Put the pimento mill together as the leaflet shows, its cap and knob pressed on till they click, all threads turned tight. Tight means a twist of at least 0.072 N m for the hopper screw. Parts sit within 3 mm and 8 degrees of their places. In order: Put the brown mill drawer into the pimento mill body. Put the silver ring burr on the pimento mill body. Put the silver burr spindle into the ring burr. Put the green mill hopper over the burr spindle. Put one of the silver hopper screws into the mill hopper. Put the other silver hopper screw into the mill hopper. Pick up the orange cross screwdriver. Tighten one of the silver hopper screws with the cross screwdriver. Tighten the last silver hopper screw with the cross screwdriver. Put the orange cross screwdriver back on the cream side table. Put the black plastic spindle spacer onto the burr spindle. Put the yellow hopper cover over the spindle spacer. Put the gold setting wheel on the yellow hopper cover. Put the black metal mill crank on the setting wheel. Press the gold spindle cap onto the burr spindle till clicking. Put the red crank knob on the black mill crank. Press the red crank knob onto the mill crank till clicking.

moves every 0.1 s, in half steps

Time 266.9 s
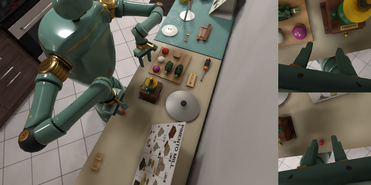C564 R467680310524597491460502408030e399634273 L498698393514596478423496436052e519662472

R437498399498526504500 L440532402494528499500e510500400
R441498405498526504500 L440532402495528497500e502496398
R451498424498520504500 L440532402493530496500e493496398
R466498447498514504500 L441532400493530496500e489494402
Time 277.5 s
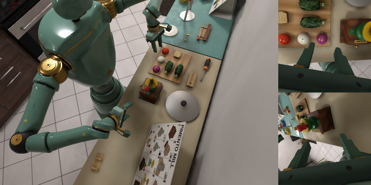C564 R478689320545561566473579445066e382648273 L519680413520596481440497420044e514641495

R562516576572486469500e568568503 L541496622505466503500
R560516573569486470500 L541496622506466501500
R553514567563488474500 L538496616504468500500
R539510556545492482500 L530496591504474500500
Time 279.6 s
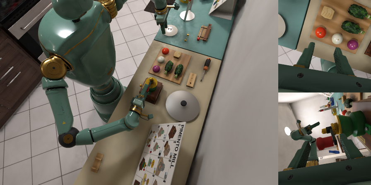C564 R500693352542500591500600500064e410674281 L531679447523597493470500405044e495641519

R502498505500500500460
R502498505500500500460
hold
hold
R502500505
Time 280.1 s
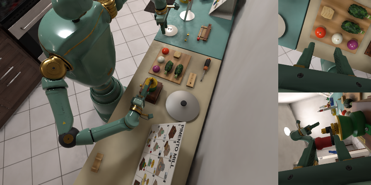C564 R500693352542501591500600500040e410674281 L531679447523597493470500405044e495641519

hold
R503502508
hold
hold
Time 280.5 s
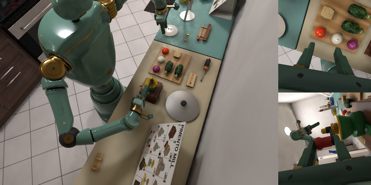C564 R500693352542500591500600500040e410675281 L531679447523597493470500405044e495641519

hold
R502500510500500500526
hold
hold
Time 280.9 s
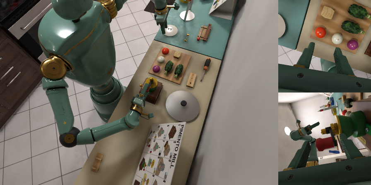C564 R501693353542500591500600500066e411675281 L531679448523597493470500405044e495641519

R501500503
R497500492
R490500479
R483498467
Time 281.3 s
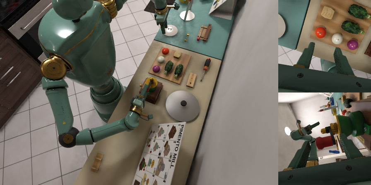C564 R499693351542500591500600500066e410675281 L531679447523597493470500405044e495641519

R475498452
R472498441
R469500433
R471500438e471478487
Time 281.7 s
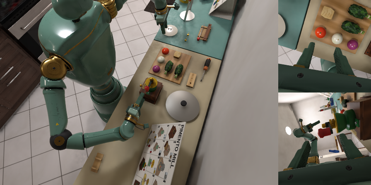C564 R493693337543500590500600500066e402672278 L531679447523597493470500405044e495641519

R476498450
R485498468
hold
hold
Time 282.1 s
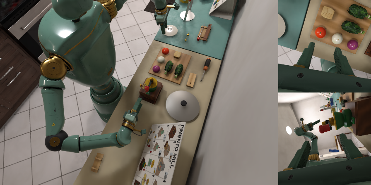C564 R491693332542500591500600500066e399669277 L531679447523597493470500405044e495641519

hold
hold
R507498517
R517498538
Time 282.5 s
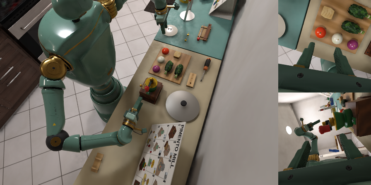C564 R492693334542500591500600500066e400670277 L531679447523597493470500405044e495641519

R522498549
R525498553
R524498555
R524498555
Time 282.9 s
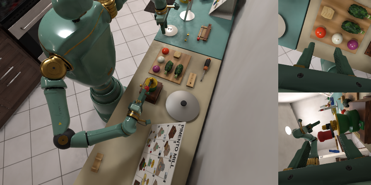C564 R497693346542500591500600500066e406673279 L531679447523597493470500405044e495641519

R519500546
R514500534
R508500520
hold
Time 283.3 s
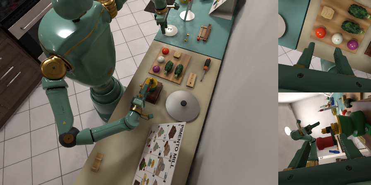C564 R500693352542500591500600500066e410675281 L531679447523597493470500405044e495641519

hold
hold
R500500500497500501460
R501500503497500501460
R500498504500500500460
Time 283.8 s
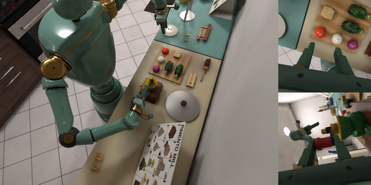C564 R500693352542501591500600499040e410674281 L531679447523597493470500405044e495641519

R500498504500500500460
R502498505500500500500
hold
R499500506500504500500
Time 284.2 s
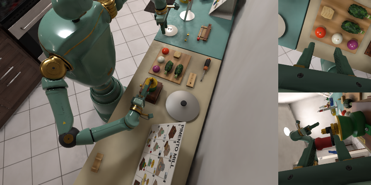C564 R500693352542501591500600499040e410674281 L531679447523597493470500405044e495641519

R498502508500506500500
R500502509500506500500
R499502511500506500500
R502502510500504500500
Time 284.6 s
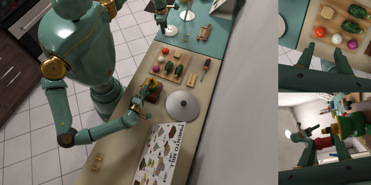C564 R500693353547500588500600500040e408675280 L531679447523597493470500405044e495641519

R502502510
hold
hold
R504502511500500500526
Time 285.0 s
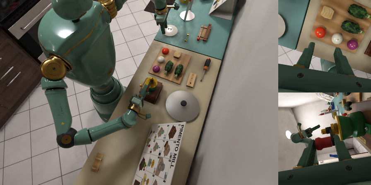C564 R500693353548500588500600500041e408675281 L531679447523597493470500405044e495641519

hold
hold
R498500499
R495500493
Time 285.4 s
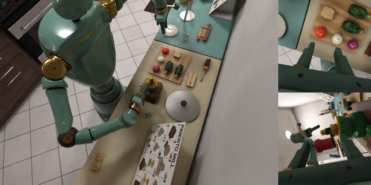C564 R500693354547500588500600500066e408676281 L531679448523597493470500405044e495641519

R490500484
R484498470
R474498453
R467498441
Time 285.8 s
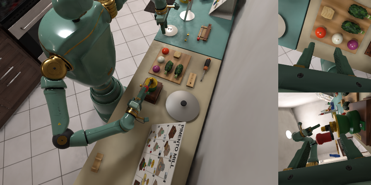C564 R496693346548500588500600500066e404674279 L531679447523597493470500405044e495641519

R465498435e461474485
R467498441
R473498451
R481500466
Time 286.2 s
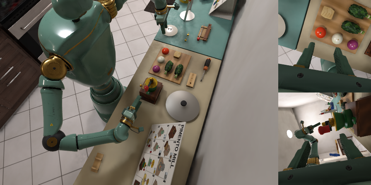C564 R489693334548500588500600500066e396670277 L531679447523597493470500405044e495641519

hold
hold
R499500502
hold
hold
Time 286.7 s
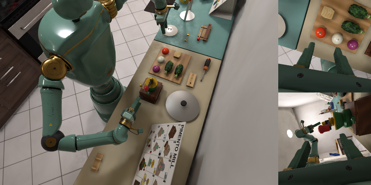C564 R489693333547500588500600500066e395669276 L531679447523597493470500405044e495641519

R510498516500498500500
R520496535500496500500
R527496548500494500500
R528498550498492499500
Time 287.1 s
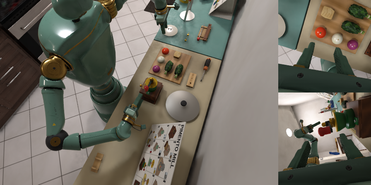C564 R493693339545500589500600500066e400671277 L531679447523597493470500405044e495641519

R527498552
R526498551500498500500
R520498544
R515500532
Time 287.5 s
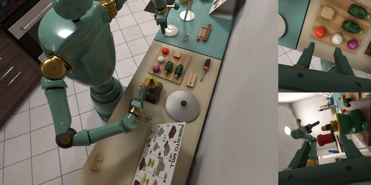C564 R498693350542500591500600500066e408674280 L531679447523597493470500405044e495641519

R507500517
hold
hold
hold
R501498503500500500460
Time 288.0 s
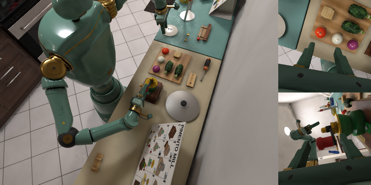C564 R499693352542500591500600500066e409675281 L531679447523597493470500405044e495641519

R500498504500500500460
R500500504500500500460
R500500504500500500460
hold
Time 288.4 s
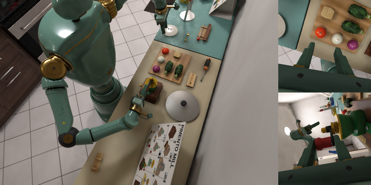C564 R500693353543500590500600500040e409675281 L531679447523597493470500405044e495641519

R501500503
R503500504499498502500
R504502504
R504502506500496500500
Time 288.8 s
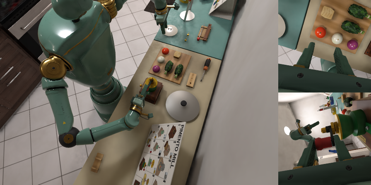C564 R500693353541500591500600500040e410675281 L531679447523597493470500405044e495641519

R504504506
hold
R503502508
hold
hold
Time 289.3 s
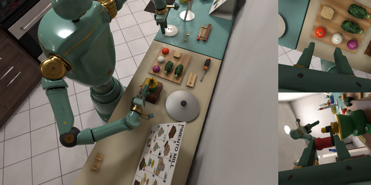C564 R500693353540500592500600500040e411675281 L531679447523597493470500405044e495641519

R503502508497500501526
hold
hold
hold
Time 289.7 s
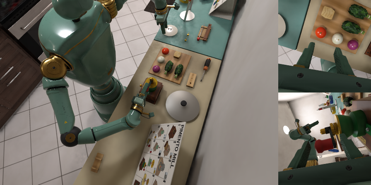C564 R501693354540501592500600499066e412675281 L531679448523597493470500405044e495641519

R496500491
R492500480
R485498468
R478498451
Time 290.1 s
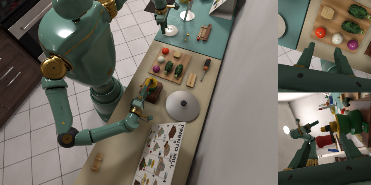C564 R498693349540501591500600499066e409674280 L531679448523597493470500405044e495641519

R471500438
R469500433e470480485
R473498439
R478498451
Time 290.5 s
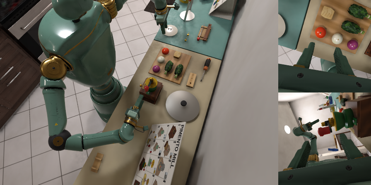C564 R492693335541501591499600499066e402670277 L531679447523597493470500405044e495641519

R485498468
R494498486
hold
hold
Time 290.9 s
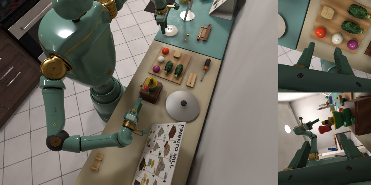C564 R491693332540501591500600499066e400669277 L531679447523597493470500405044e495641519

hold
hold
hold
hold
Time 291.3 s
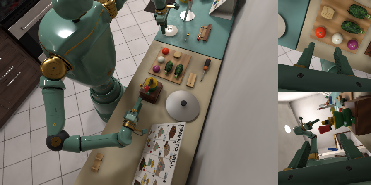C564 R491693332540501592500600499066e400669277 L531679447523597493470500405044e495641519

hold
hold
hold
hold
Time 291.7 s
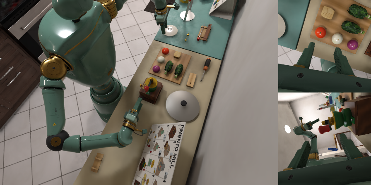C564 R491693332540501592500600499066e400669277 L531679447523597493470500405044e495641519

done
